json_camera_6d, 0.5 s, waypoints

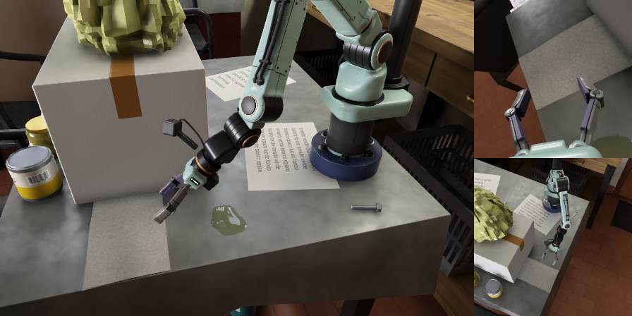R -133 82 640, -71 63 32, -3 -48 88, 66. Camera 540, 0 -81 -59
{"arm": {"position": [-0.133, 0.082, 0.640], "rotation": [-0.708, -0.606, -0.362, -0.034, -0.483, 0.875], "gripper": 0.066}}

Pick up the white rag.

{"arm": {"position": [-0.179, 0.132, 0.686], "rotation": [-0.689, -0.513, -0.511, -0.155, -0.584, 0.796], "gripper": 0.066}}
